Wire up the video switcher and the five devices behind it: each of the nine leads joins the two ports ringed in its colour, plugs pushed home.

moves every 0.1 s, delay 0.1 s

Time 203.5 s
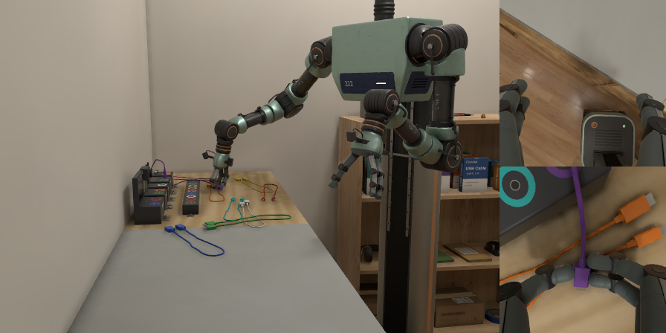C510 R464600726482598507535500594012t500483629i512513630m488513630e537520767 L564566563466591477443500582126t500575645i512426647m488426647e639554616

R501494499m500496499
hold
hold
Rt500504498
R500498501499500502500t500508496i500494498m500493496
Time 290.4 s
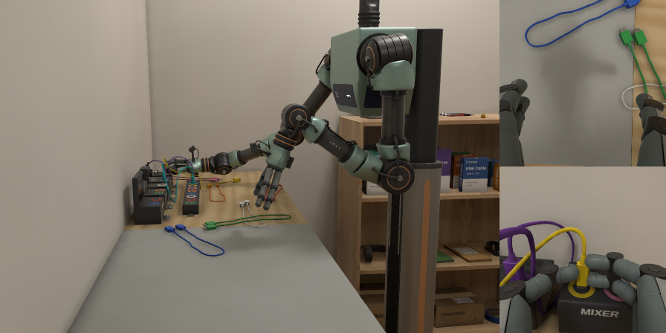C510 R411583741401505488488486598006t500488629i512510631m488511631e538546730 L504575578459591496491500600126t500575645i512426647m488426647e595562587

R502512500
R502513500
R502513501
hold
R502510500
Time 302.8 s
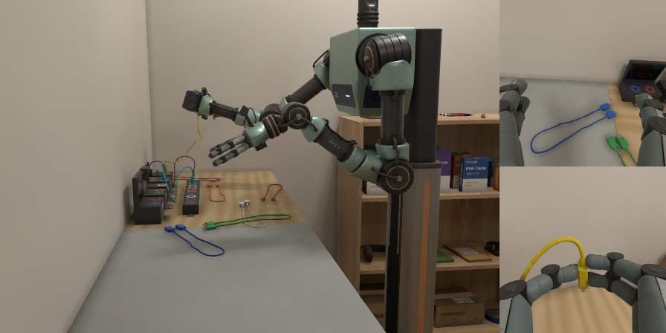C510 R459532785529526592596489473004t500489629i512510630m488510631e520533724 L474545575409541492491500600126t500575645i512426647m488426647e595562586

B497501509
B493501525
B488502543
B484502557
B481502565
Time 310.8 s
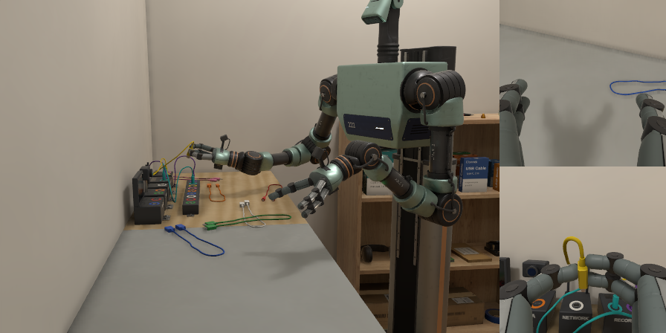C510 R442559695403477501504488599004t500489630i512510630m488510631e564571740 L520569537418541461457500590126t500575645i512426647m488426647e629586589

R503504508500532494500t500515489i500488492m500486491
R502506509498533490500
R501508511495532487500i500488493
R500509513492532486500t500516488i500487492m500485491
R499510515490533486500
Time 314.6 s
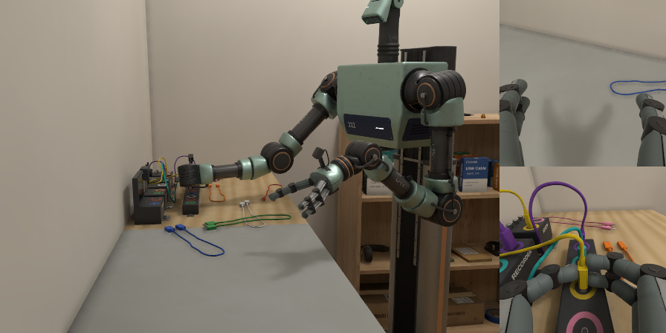C510 R442589713494525597600497507004t500489630i512510630m488510631e521564682 L520569537418541461457500590126t500575645i512426647m488426647e630586589

R501506500
R501507500
R501507500
R501509500
R501510500
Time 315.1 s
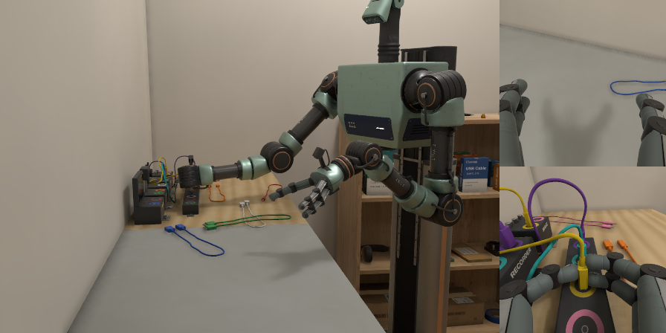C510 R442590713494524597600498507004t500489630i512510630m488510631e520564681 L521568537417541461457500590126t500575645i512426647m488426647e630586589

R501512500
hold
hold
hold
R501505501
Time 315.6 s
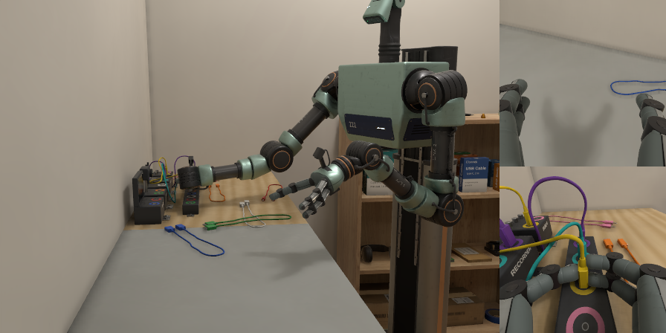C510 R442591713493524597600498507004t500489629i512510630m488510631e520563681 L521569537417541461457499590126t500575645i512426647m488426647e629586589

R501500500
R501498500
R501497500
hold
hold
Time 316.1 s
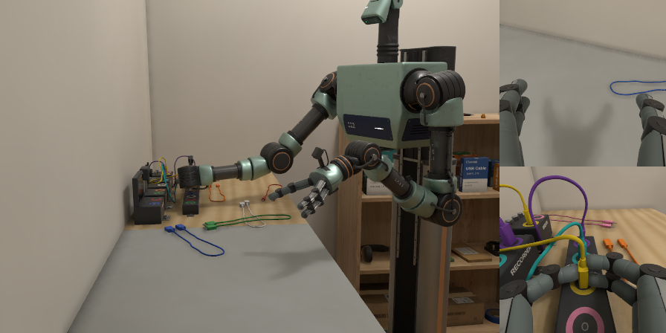C510 R442590712494525597600497507004t500489629i512510630m488510631e521565681 L520569537418541461457500590126t500575645i512426647m488426647e629586589

Rt500518486i500485491m500482489
R501498500t500509493i500493495m500491494
Rt500498499i500503499m500502498
R501499499t500494500i500506500m500506499
R501498495t500493501i500507501m500506500
R502497491t500494501m500505500
R502493485t500498500i500502500m500502500
R503491479
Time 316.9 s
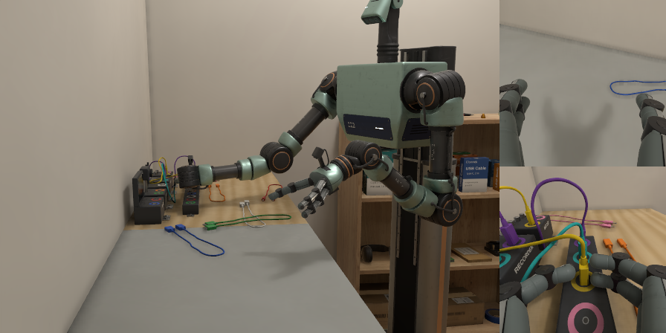C510 R442590710494525597600497507017t500482630i512516631m488517631e520564679 L520569537418541461457500590126t500575645i512426647m488426647e630586589

R503490470t500501500m500499500
R504491467
R504492476500499501500
R505492491501497502500
R506490499501495503500
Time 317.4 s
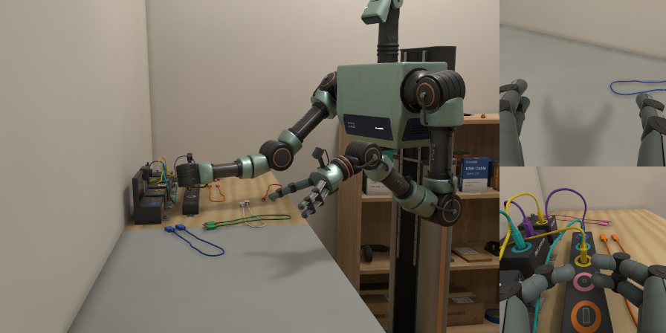C510 R443585697492524597600498509016t500483629i512516630m488516631e522562672 L520569537418541461457500590126t500575645i512426647m488426647e630586589

R508487500501493505500
R511484498502490506500
R514481497502487506500
R515479496502483506500
R514480496502480507500
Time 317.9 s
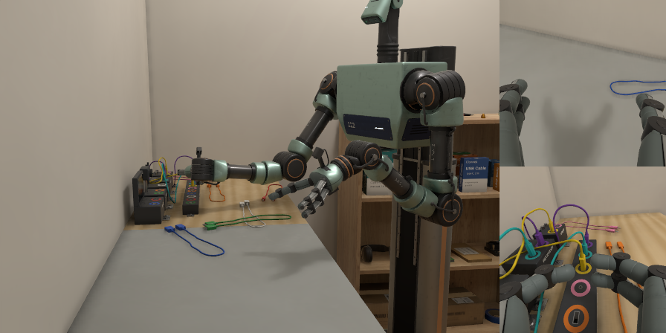C510 R448578696473521594596506526016t500483629i512516630m488516631e538575675 L520569537418541461457500590126t500575645i512426647m488426647e630586589

R513482495503475507500
R512484494504471507500
R511486493506469507500
R508488493507468508500
R507491492509468508500
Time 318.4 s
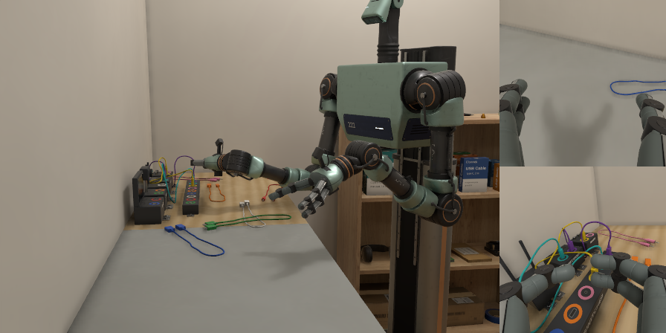C510 R453569692430510571571513569016t500483629i512516630m488516631e566585684 L520569537418541461457500591126t500575645i512426647m488426647e630586589

R506494492510467507500
R505496491512467506500
R505497491513469506500
R504499492513472505500
R503500493513474503500
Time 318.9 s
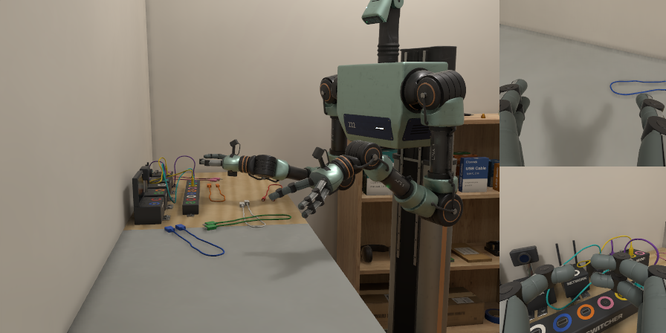C510 R455566686403491521521501598016t500483629i512516630m488516631e580583716 L520568537417541461458500591126t500575645i512426647m488426647e630586589

R503500494514475502500
R503500495513479501500
R503499496512482501500
R502498497510486501500
R502498498507491501500
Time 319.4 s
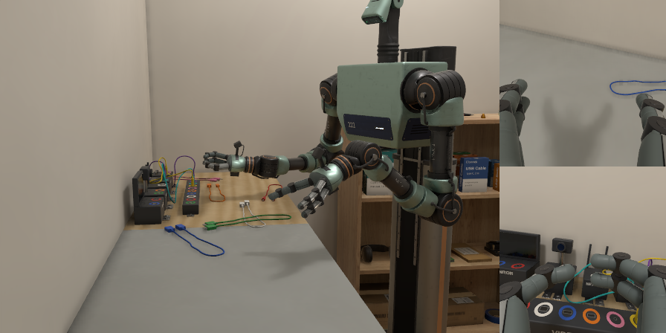C510 R456567682403488479482478596016t500483629i512516630m488516631e573566746 L520568537417541461458500591126t500575645i512426647m488426647e629586589

R502498499505494501500
hold
hold
hold
R501497499 L501497500
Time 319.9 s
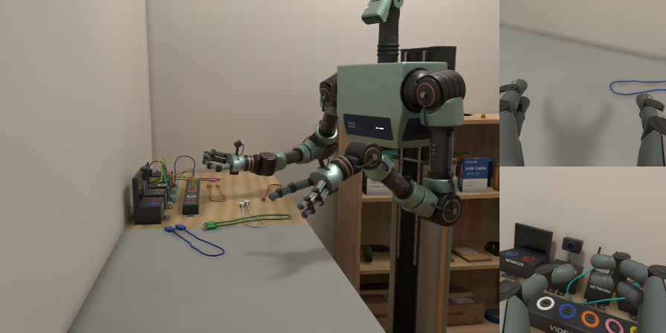C510 R456567681405489471475472593016t500483629i512516630m488516631e571562750 L520569537418541461457500591126t500575645i512426647m488426647e629586589

R501491500e500493499 L501491500e500492500
R501483500e500484499 L501483500e501483500
R501476500e499477501 L502476500e500478499
R501472500e496474504 L502473500e497479498
R501473500e497475503 L501474499e497479498
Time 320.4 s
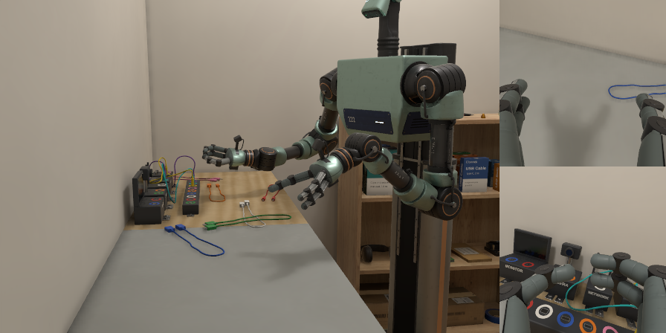C510 R456559681405489471475472593016t500483629i512516630m488516631e570554751 L520561537418541461457500591126t500575645i512426647m488426647e629578588

R501477500e500478501 L501477499e499479499
R501479500e501480499 L501480500e501479500
R502478500e501480499 L501479500e501479501
R502478499e501479499 L501478500e501478501
R501481500e502482497 L502481500e502479501
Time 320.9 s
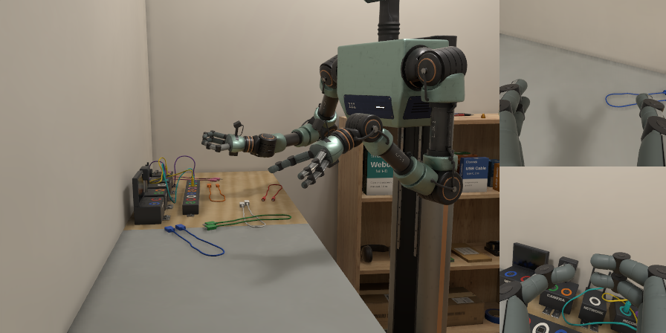C510 R456547681405489471475472593016t500483629i512516630m488516631e570542751 L520549537418541461457500591126t500575645i512426647m488426647e628567588

R501486500e504486495 L502487500e504481502
hold
hold
hold
hold
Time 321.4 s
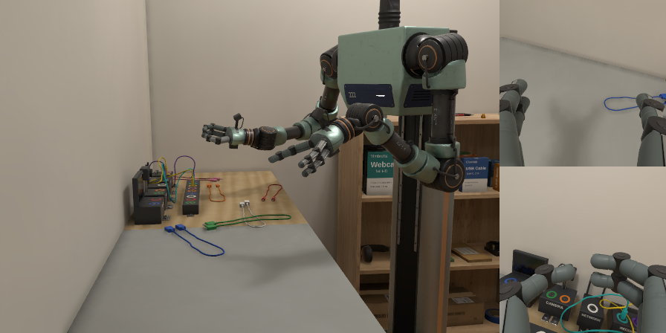C510 R456543681405489472475472593016t500483629i512516630m488516631e571539750 L520545537418541461457500590126t500575645i512426647m488426647e630562589

hold
B501502502
B504512513
L501499499 B507527529
B511541544
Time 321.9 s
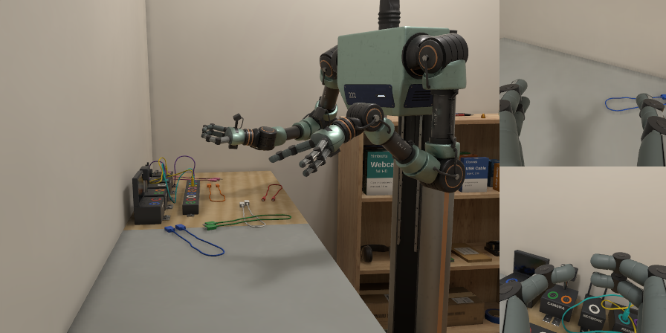C510 R455543676405489469473473592016t500483629i512516630m488516631e568539744 L523544534419541459455500589126t500575645i512426647m488426647e632562584

B512547550
B512543545
B509533535
B504515517
hold
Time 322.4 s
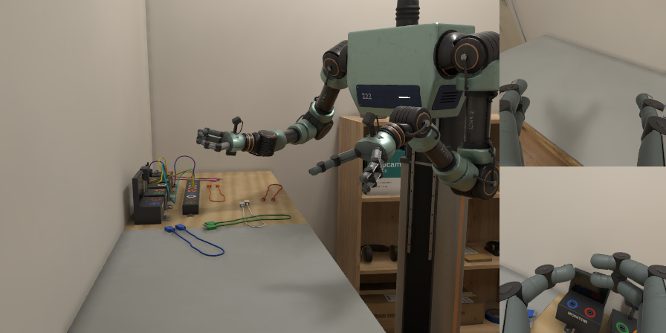C510 R459542627411489455460472587016t500483629i512516630m488516631e559539717 L547546496425542448443499582126t500575645i512426647m488426647e645562568

hold
hold
hold
hold
hold
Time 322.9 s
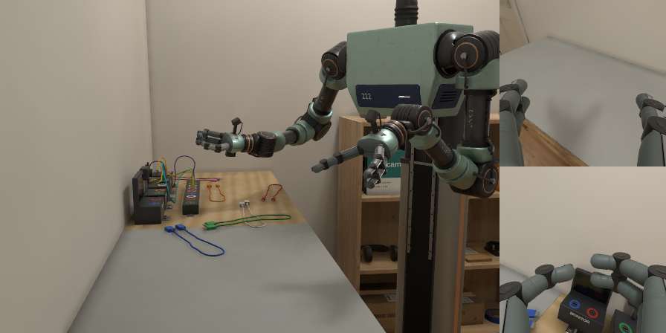C510 R458543631411489456460472587016t500483629i512516630m488516631e559539718 L546545500425541448442500582126t500575645i512426647m488426647e645562569

hold
hold
hold
hold
R503499502501499500500t500496500i500504500m500505500
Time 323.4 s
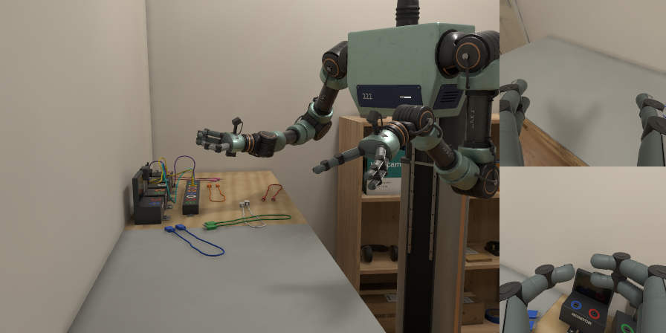C510 R458543630411489456460472587016t500483629i512516630m488516631e559539718 L546545499425541448443500582126t500575645i512426647m488426647e644562569

R505499505501498500500
R508500510502497500500t500496500m500504500
R510503512504495499500
R510511508507490497500
R507518501509485494500
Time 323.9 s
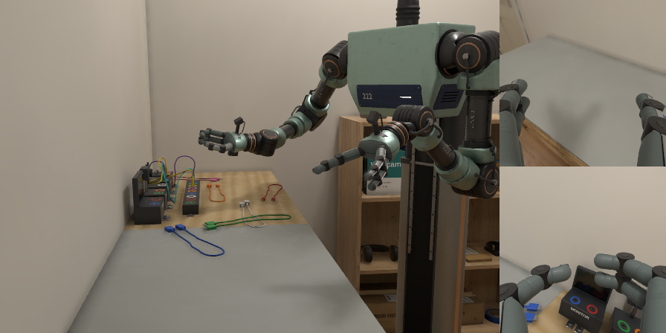C510 R461544634414493449454469583025t500479629i512520630m488521631e551523728 L546545499425541448443500582126t500575645i512426647m488426647e644562569

R498520488512480490500
R489517476515477487500
R487513475516477486500
R491511480517479485500
R497509489517482485500
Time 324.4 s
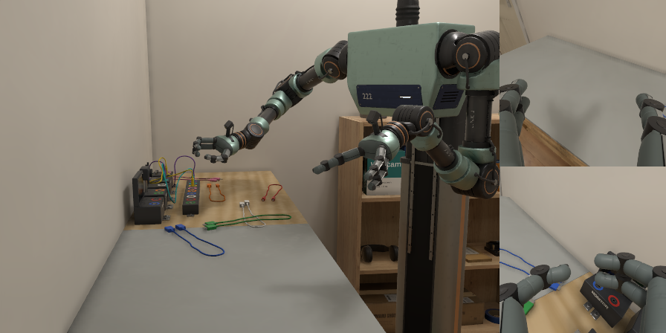C510 R458555625440523423421466551025t500478629i512520630m488521631e533506728 L546545499425541448443500582126t500575645i512426647m488426647e644562569

R502508495517483485500
R506509503518484484500
R510509510519485484500
R515509517520486484500
R519510523521486484500
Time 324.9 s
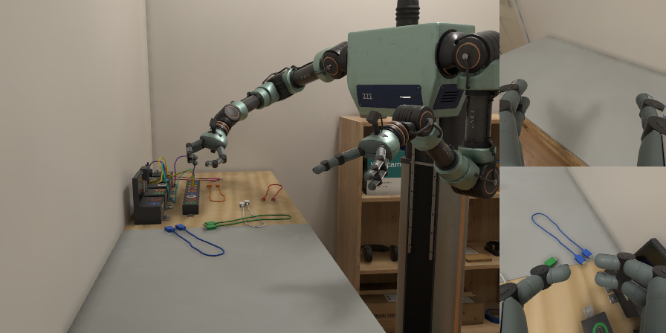C510 R461561626475560424403480516025t500478629i512520630m488521631e527502726 L546545499425541448443500582126t500575645i512426647m488426647e645562569

R523511532523487483500
R527513539525488483500
R531515546527488484500
R533519549529488485500
R534526547530490489500
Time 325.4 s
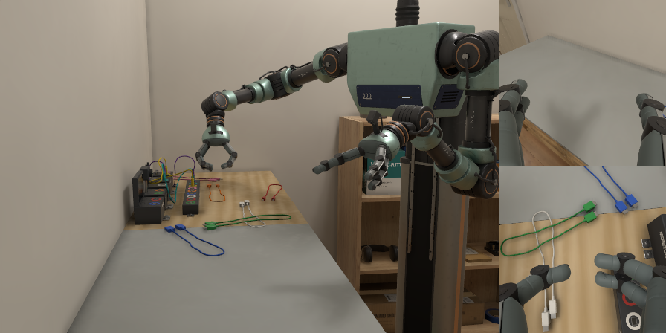C510 R474569646511589456401508492025t500478629i512520630m488521631e525504724 L546545499425541448443500582126t500575645i512426647m488426647e645562569

R534534541531491495500
R528539529527493503500
R520540517522496510500
R514535509516499513500
R510528505511500512500
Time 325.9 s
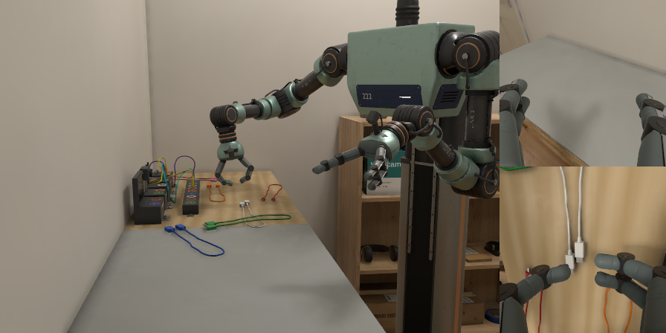C510 R487588663512599502402512487025t500478629i512520630m488521631e535525719 L546545499425541448443500582126t500575645i512426647m488426647e645562569

R507520503507500510500
R505512502505500507500
R503505501502500504500
hold
R501499500
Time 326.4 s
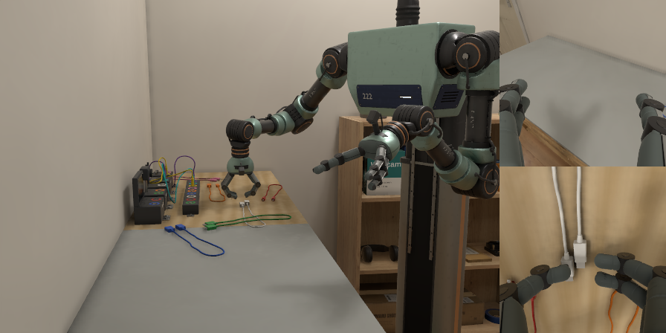C510 R488596665499599512401500488025t500478629i512520630m488521631e542532717 L546545499425541448443500582126t500575645i512426647m488426647e644562569

hold
hold
hold
R501505494500502500500
R501511489501503500500
R502515490501503500500
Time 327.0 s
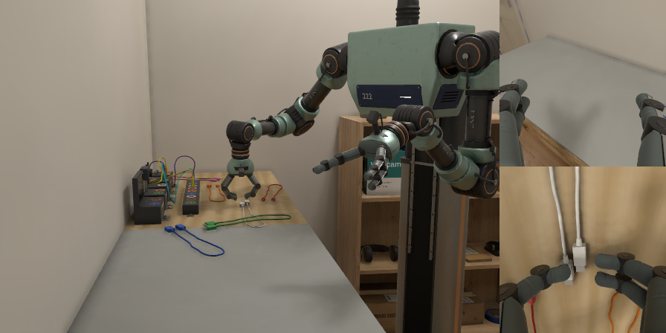C510 R489599662499599512400500490025t500478629i512520630m488521631e544538713 L546545499425541448443500582126t500575645i512426647m488426647e644562569

R502514496
R502509500
R501504501499499501500
R497503500499496501500
R494503499500494500500
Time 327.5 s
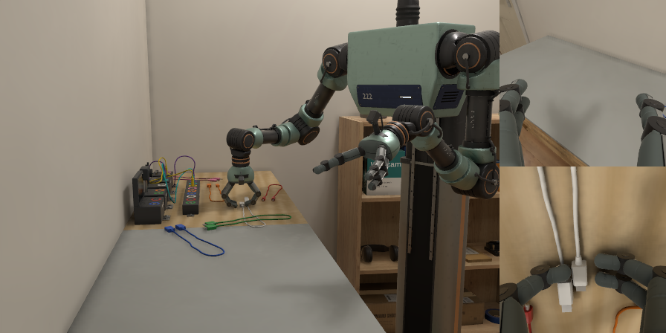C510 R488603661498599512401500489025t500478629i512520630m488521631e546542709 L546545499425541448443500582126t500575645i512426647m488426647e645562569

hold
R498503500500500500500
Rt500502501
R500502501
hold
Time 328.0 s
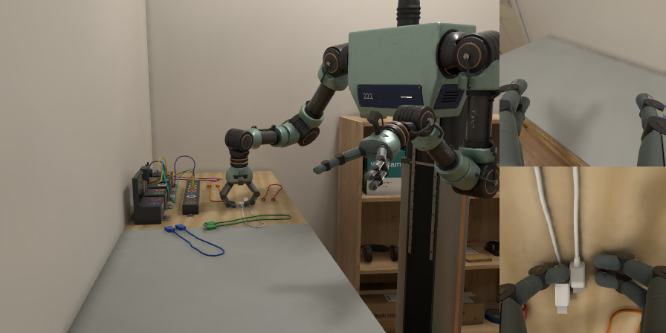C510 R488603661499599512401501487026t500477629i512520630m488521631e546543708 L546545499425541448443500582126t500575645i512426647m488426647e645562569

Rt500502502
Rt500501501i500496501m500496500
Rt500500501m500495500
Ri500495500m500495500
Ri500495500m500495500
Ri500495500m500495500
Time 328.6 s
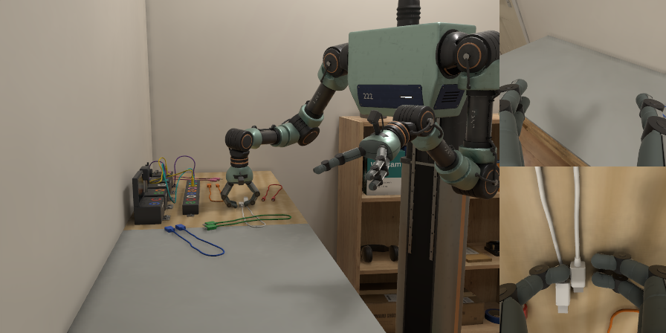C510 R488603661499599512401501487022t500477629i512516630m488516631e546543708 L546545499425541448443500582126t500575645i512426647m488426647e644562569

Ri500495500m500495500
Ri500495500m500495500
Ri500495500m500495500
Rt500500501i500495500m500495500
Ri500495500m500495500
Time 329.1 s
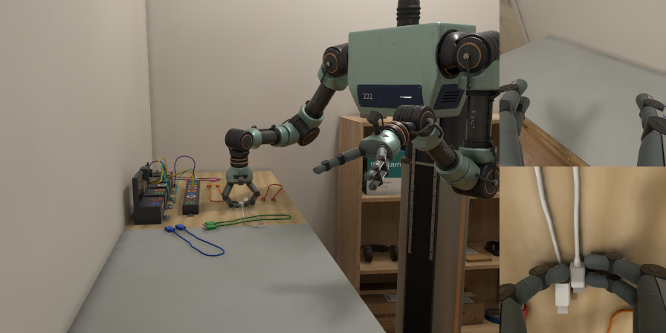C510 R488603661499599512401501487014t500477629i512509631m488509631e546543708 L546545499425541448443500582126t500575645i512426647m488426647e644562569

Ri500495500m500499500
Ri500495500
Rt500504501i500499500m500499499
Rt500506500i500499499m500496499
Rt500509499i500497498m500495498
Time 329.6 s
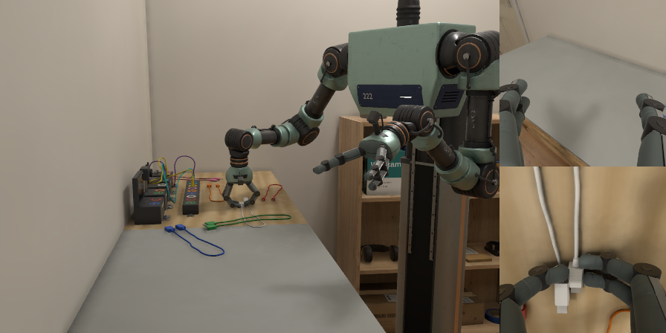C510 R488603661499599512401501487011t500478629i512505631m488507631e546542708 L546545499425541448443500582126t500575645i512426647m488426647e644562569

Rt500508498m500494497
Rt500508498i500496498
R499500500
R499496500
R499492500500500501500
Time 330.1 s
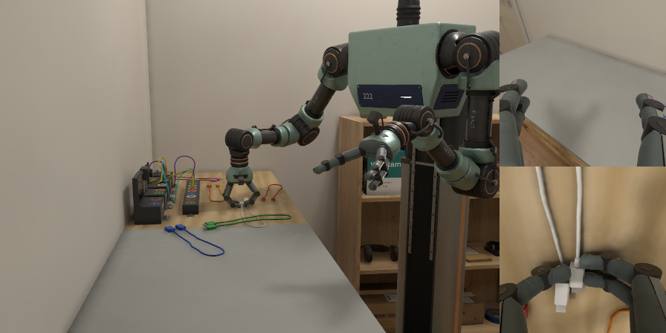C510 R487603661499599512401501487009t500480629i512505631m488507631e546542709 L546545499425541448443500582126t500575645i512426647m488426647e644562569

R500490500m500494497
R502492500t500506498
Rm500494497
R501498500
hold
